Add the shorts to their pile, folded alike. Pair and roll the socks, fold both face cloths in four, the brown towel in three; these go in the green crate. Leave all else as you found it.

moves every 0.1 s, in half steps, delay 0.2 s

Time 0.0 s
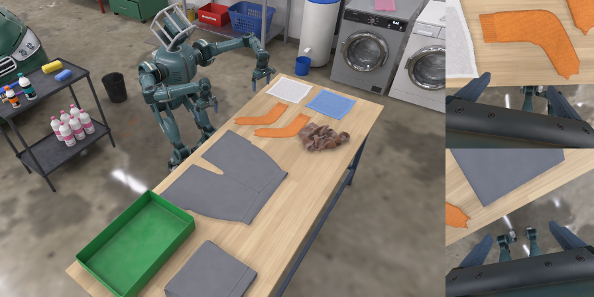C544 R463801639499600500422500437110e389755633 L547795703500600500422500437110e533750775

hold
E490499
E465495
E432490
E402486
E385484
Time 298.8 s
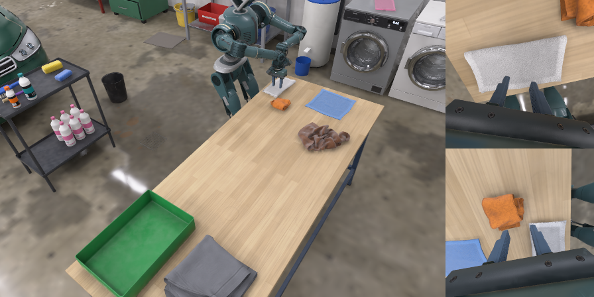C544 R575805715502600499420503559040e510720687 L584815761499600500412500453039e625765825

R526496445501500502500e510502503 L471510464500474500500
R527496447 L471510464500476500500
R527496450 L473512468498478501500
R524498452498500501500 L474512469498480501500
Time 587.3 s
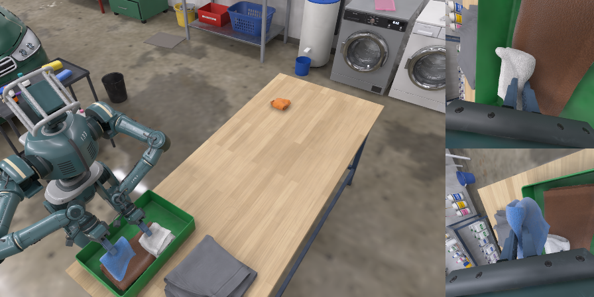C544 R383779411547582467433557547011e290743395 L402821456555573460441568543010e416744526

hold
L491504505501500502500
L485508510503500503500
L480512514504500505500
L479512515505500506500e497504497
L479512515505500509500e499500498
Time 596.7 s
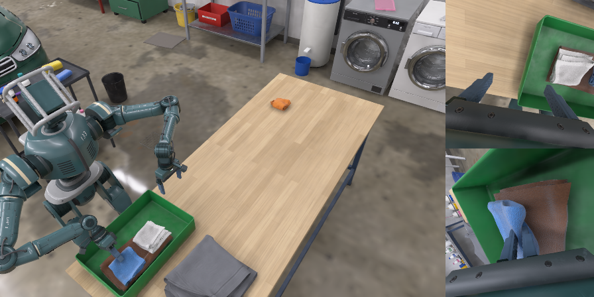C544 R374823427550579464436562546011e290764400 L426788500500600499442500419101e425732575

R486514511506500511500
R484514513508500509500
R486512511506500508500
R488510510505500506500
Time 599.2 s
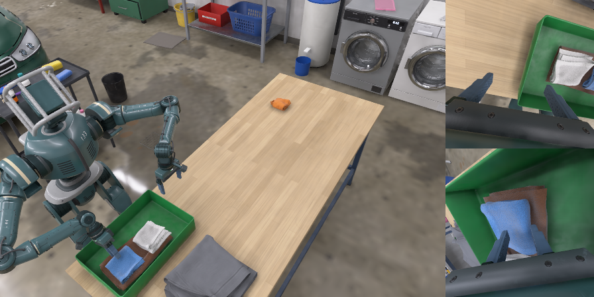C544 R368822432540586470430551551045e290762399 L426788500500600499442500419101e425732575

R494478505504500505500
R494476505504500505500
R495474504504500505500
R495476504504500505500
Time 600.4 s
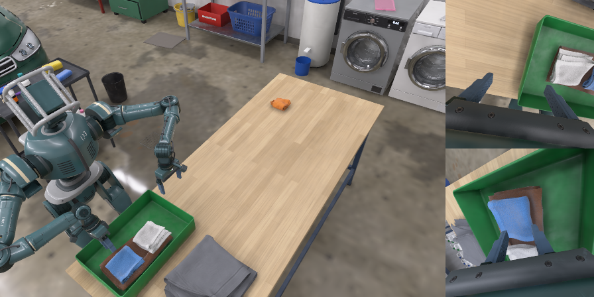C544 R365811434535590474428544553045e290757398 L426788500500600499442500419101e425732575

R486456486505498509500
R485450484508500509500
R485450481508500509500
R485452481508500509500
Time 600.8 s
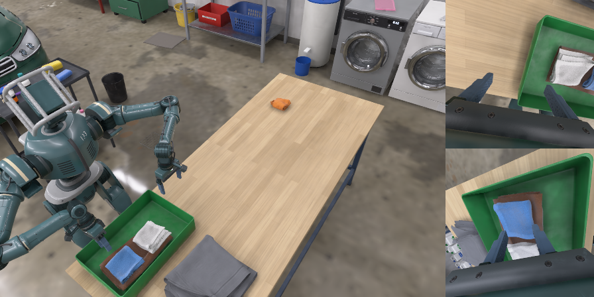C544 R362802431530593478425537554048e288753396 L426788500500600499442500419101e425732575

R486454483508500509500
R489460486505500509503e491472495
R491468489503500507500
R495482494
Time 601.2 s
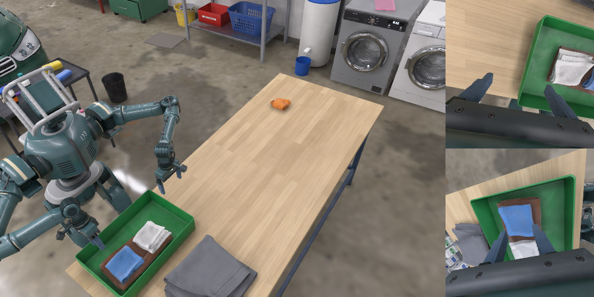C544 R359792427523596483422529556048e284747395 L426788500500600499442500419101e425732575

R499494498501500502500
hold
hold
hold
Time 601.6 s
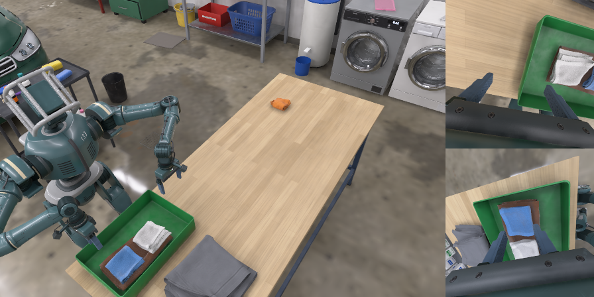C544 R359789426521597485422526557051e284744395 L426788500500600499442500419101e425732575

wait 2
B500501500
B500503500
R500500500 B500504500
B500506500
B500507500
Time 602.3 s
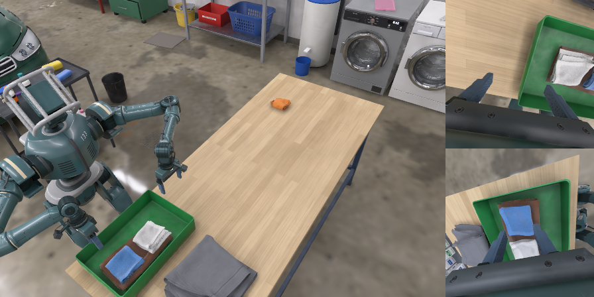C544 R359789427521597485422526557051e284744395 L427788500500600499442500419101e425732576

B500508500
B500510500
B500512499
B500513499
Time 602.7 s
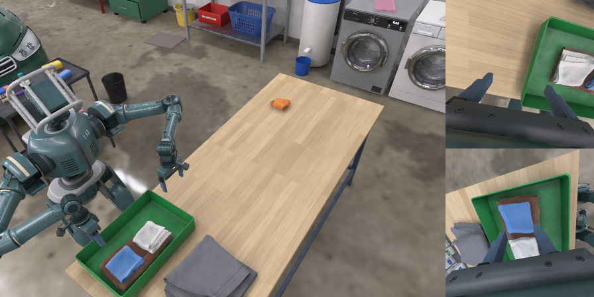C544 R361789429521597485422526557051e286744398 L429788503500600499442500419101e427732578

B500514500
B500515500
B500516500
B501518500
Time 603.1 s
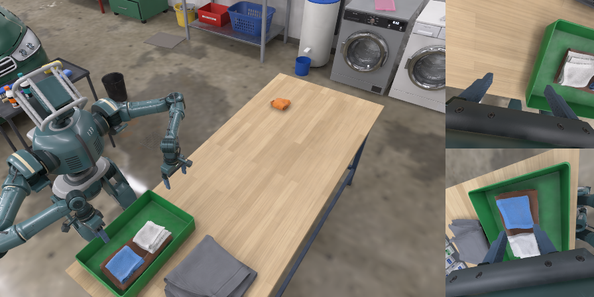C544 R364789434521597485422526557051e289744402 L432788507500600499442500419101e430732582

B501519500
B500520499
B500521499
B500523499
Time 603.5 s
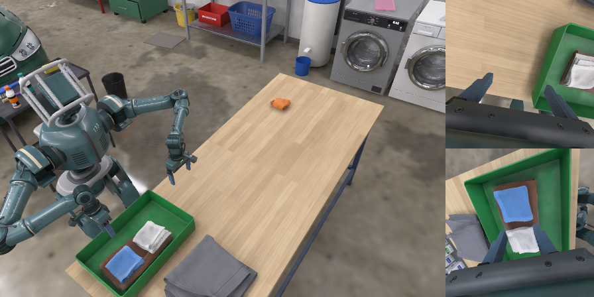C544 R369789440521597485422526557051e293744408 L437788513500600499442500419101e435732588

B500525500
B500526500
B500526500
B500527499
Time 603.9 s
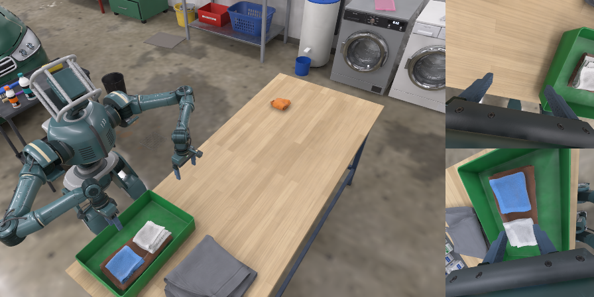C544 R375789448521597485422526557051e299744416 L443788522500600499442500419101e441732596

B500528499
B501529499
B501530500
B500532500
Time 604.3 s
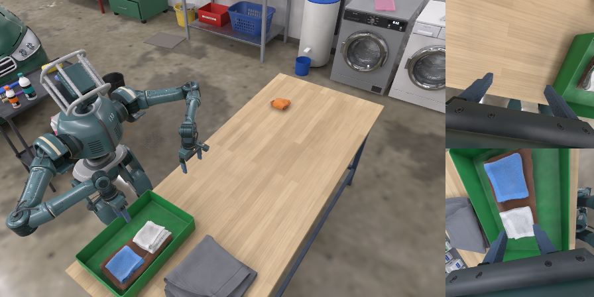C544 R382789458521597484422526557051e306744426 L450788531500600499441500419101e448732605

B500533499
L500500503 B500533499
B500534499
B500535499
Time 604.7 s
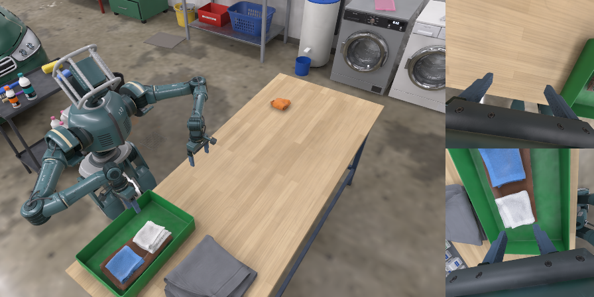C544 R390789469521597484422526557051e314744437 L458788542500600499441500419101e456732616

B501536499
B501536500
B500537500
B500538499
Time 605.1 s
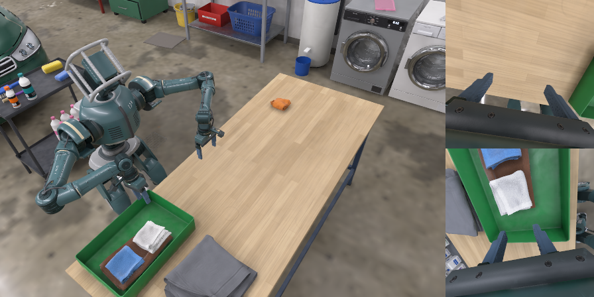C544 R399789481521597484422526557051e322744449 L467788554500600499441500419101e466732628

B500538499
B501539499
B501539499
B500540499
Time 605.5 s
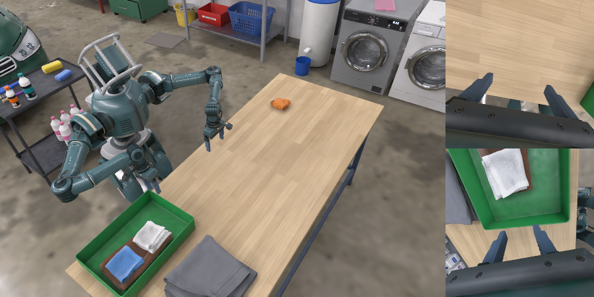C544 R409789494520597484422526557051e332744462 L477788567500600499441500419101e476732641

B500540500
B500540500
B500541499
B500541499
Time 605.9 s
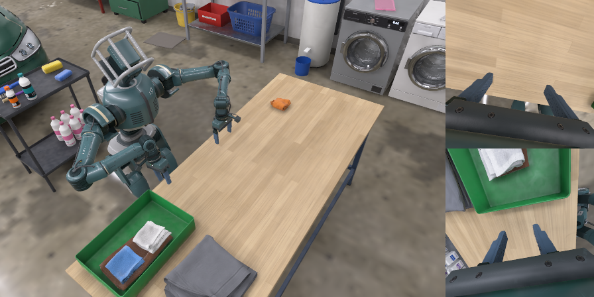C544 R420789509521597484422526558051e345744479 L489788582500600499441500419101e489732658

B501542499
B501541499
B501541499
B500541499
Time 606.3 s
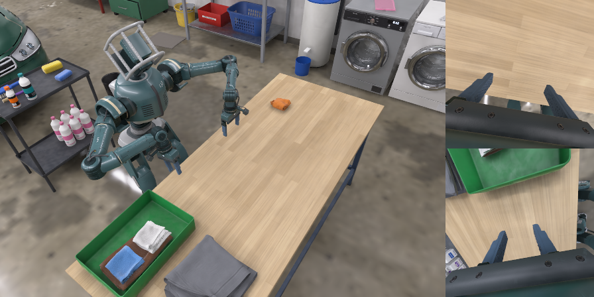C544 R430789522520597484423526558051e353744490 L499788594500600499441500420101e497732668

B500541499
B500542499
B500542499
B500541500
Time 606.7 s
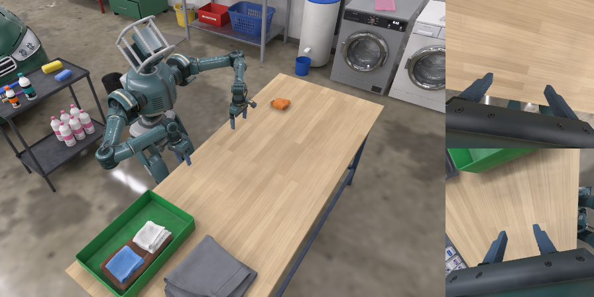C544 R440789536520597484423526558051e363744504 L509788608500600499440500420101e508732682

B501541500
B501541499
B500541499
B500540499
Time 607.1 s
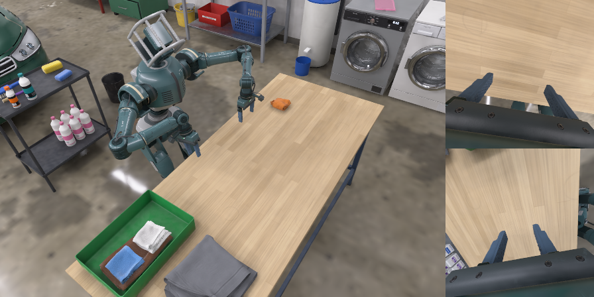C544 R451789550520597484423526558051e374744518 L520788622500600499440500420101e519732696

B500539499
B501540499
B501539499
B500538499
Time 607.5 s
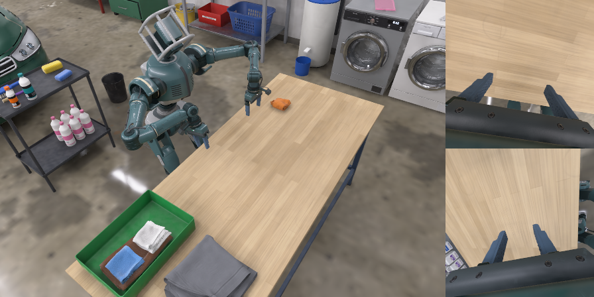C544 R461789564520597484423526558051e385744532 L531788635500600499440500420101e530732709

B500537500
B500538500
B501537499
B500536499
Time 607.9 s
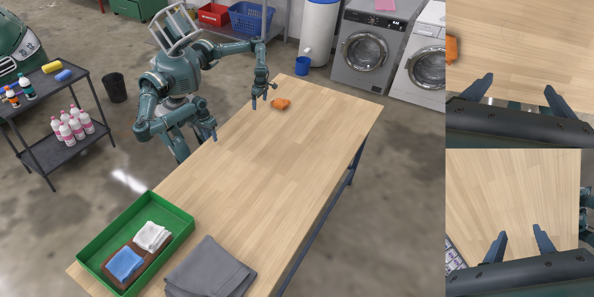C544 R471789576520597484423526559051e394744546 L541788648500600499440500420101e541732722

B500535499
B500534499
B501534499
B501532500
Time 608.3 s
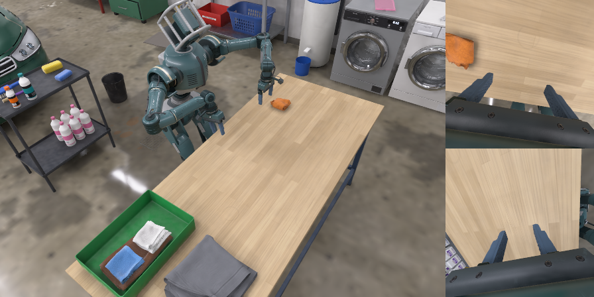C544 R481789589520597484423526559051e404744558 L551788660500600499440500420101e550732734

B500531500
B500530499
B500530499
B500529500
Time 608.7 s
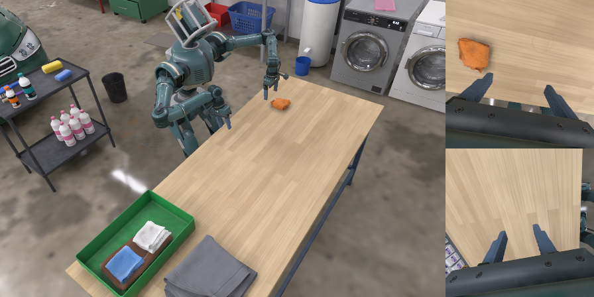C544 R489789599520597484423526559051e413744569 L559788671500600499439500420101e559732745

B500527500
B500526499
B501526499
B501525500
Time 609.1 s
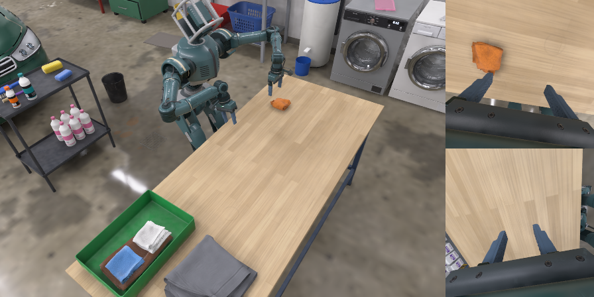C544 R497789609520597484423526559051e420744579 L567788681500600499439500420101e567732755

B500523500
B500521499
B500520499
B500519500
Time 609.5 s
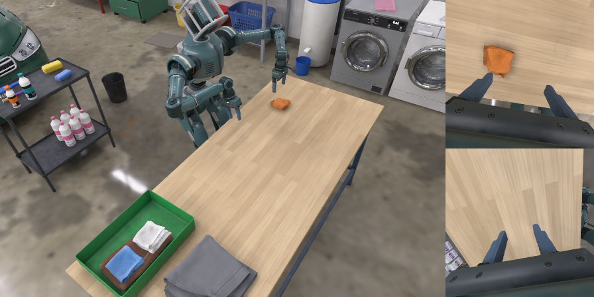C544 R503789617520597484424526559051e427744587 L573788689500600499439500421101e574732763

B500519500
L500500500 B500517500
B500515500
B500514500
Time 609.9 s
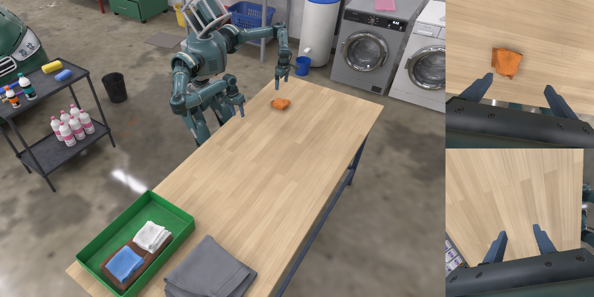C544 R508789624520597484424526559051e432744594 L578788695500600499439500421101e579732770

B500513499
B500512499
B500510500
B500508500
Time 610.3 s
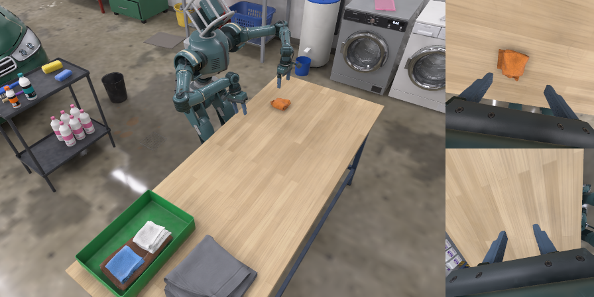C544 R512789629520597484424526559051e436744600 L583788700500600499439500421101e584732775

B500507500
B500506500
B500504500
B500503500
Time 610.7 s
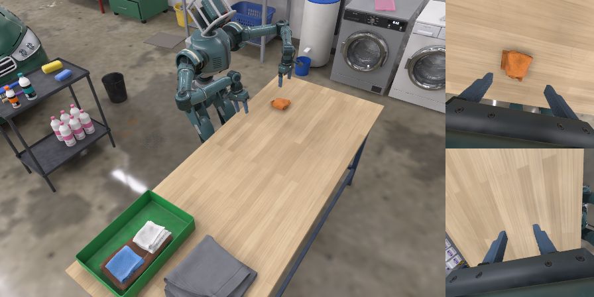C544 R514789631520597484424526559051e438744602 L584788702500600499439500421101e586732777

hold
hold
hold
L499502498502500499495
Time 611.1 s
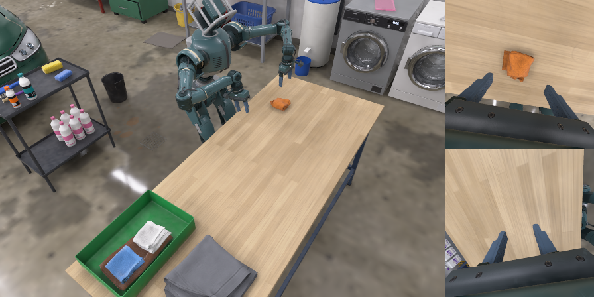C544 R515789632520597484424526559051e439744603 L585788703500600499439500421101e586732778

L495510497505500496500
L489522491510500494493
L485532489515500490500
L484538488516500488493
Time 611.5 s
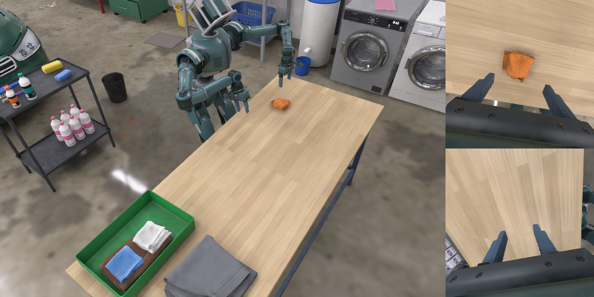C544 R515789632520597484424526559051e439744603 L584790702502600502439503421092e587732777

L483544486518498487500
L484548488521498484492
L484552490522500483500
L485556492522500483492
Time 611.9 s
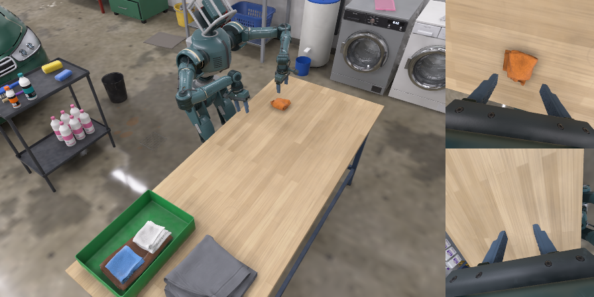C544 R515789632520597484424526559051e439744603 L581798700511598515441519422079e587734767

L490558495522498483500
L493560498522500483500e483524435
L494558500518500487500e484522448
L496556501512500489500
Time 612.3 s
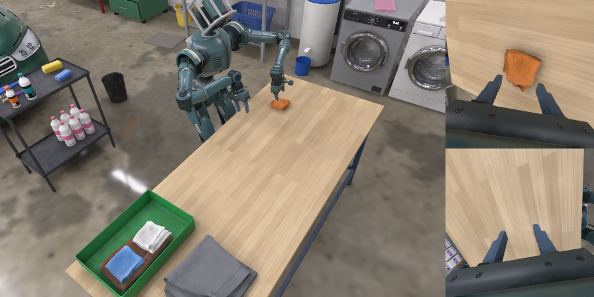C544 R515789632520597484424526559051e439744603 L578810698523592532445540426067e585739752

L498554504509500492500
L497550505508500493497
L500544506506500495500
L501536504506500495500
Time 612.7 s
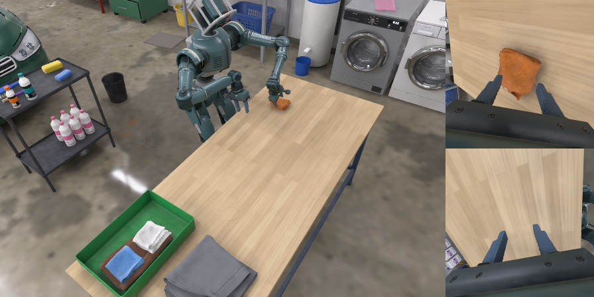C544 R515789632520597484424526559051e439743603 L578823699530586541449551431067e581745743

L500520503
hold
hold
hold
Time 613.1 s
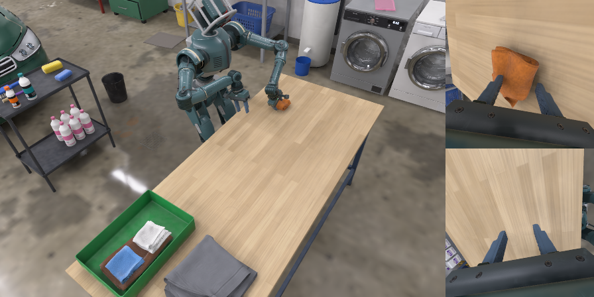C544 R515789632520597484424526559051e438743603 L577829699533584544450555433064e580749740

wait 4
L501502502
L501504502
L501504502
L501504502
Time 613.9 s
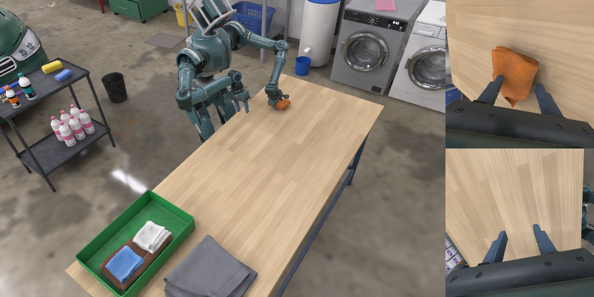C544 R515789632520597484424526559051e438743603 L578829700533584544450554433064e580750740

L501504502
L501504502
L501502502
L501502502
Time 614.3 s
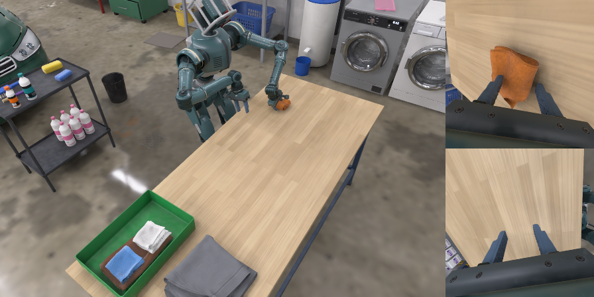C544 R515789632520597484424526559051e438743603 L578830700533584544450554433064e580750740

hold
hold
hold
hold
L501502502
hold
L501504502
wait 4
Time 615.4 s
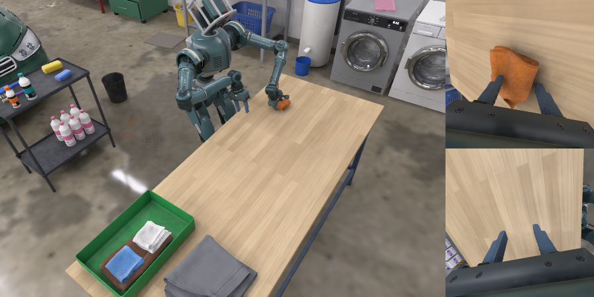C544 R515789632520597484424526559051e438743603 L578830700533584543450554432063e580750740

L503504503501500502495
L504506505
L505506506502500499489
L504504505
L503502503502500499493
L502504506503500497500
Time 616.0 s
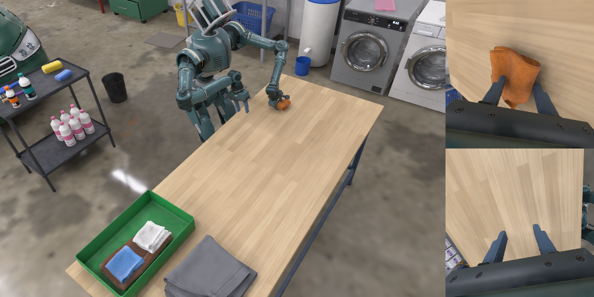C544 R515789632520597484424526559051e438743603 L579831701532584543450554433051e580750741

L502504506503500497495
L504504505503500497500
L504504505503500497493
L505504506505500496500
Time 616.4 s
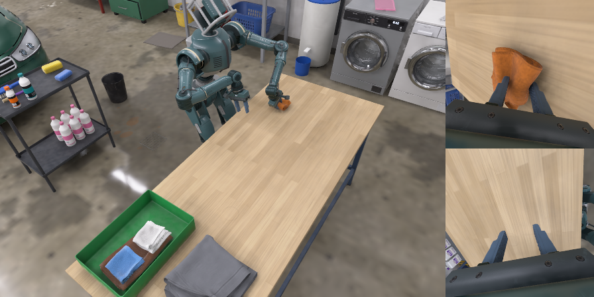C544 R515789632520597484424526559051e438743603 L579831702534583545450556434039e580751741

L504504505507500496494
L505504506507500496500
L504504505505500496494
L504506505505500496500
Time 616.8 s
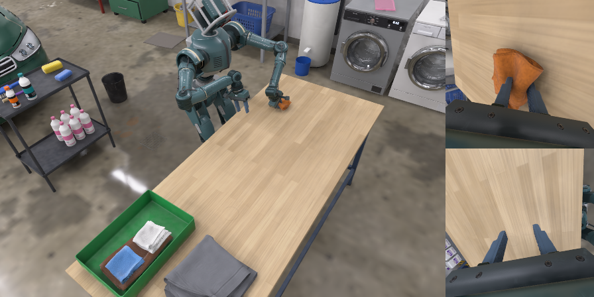C544 R515789632520597484424526559051e438743603 L580832703536580548452559436027e579752739

L503504503503500497490
L503502503502500499490
L501500502500500500492
L500502500500500500492
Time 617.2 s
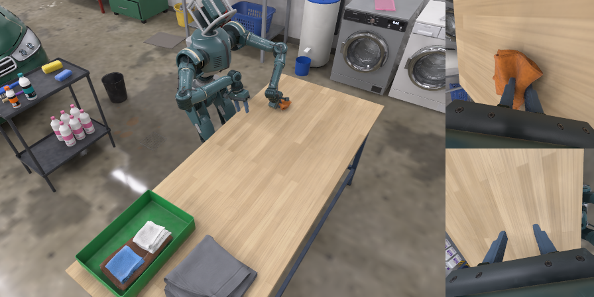C544 R515789632520597484424526559051e438743603 L580832703538578550453563438016e578752738

L498504501500500500493
L500504503500500500493
L501504502498500501494
L500504500
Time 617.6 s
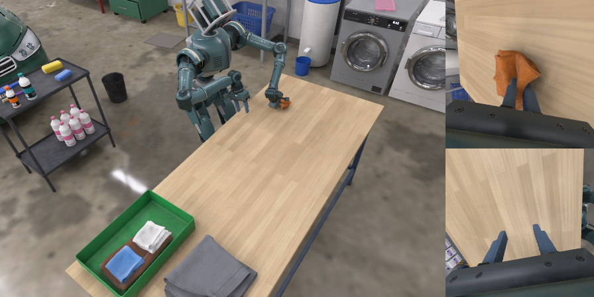C544 R515789632520597484424526559051e439743603 L581832704538577551454563438012e578752738

hold
hold
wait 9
L501498502
L503492503
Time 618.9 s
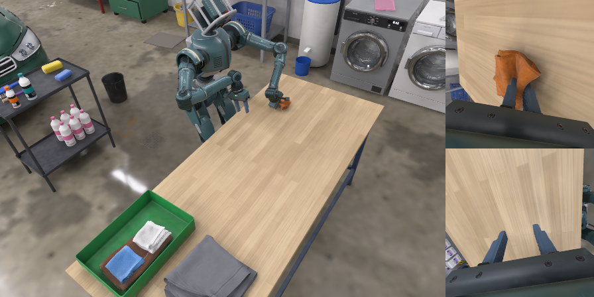C544 R515789632520597484424526559051e438743603 L581832704538578550454563438013e578752738

L504488505
L505484506
L505478506
L504474505
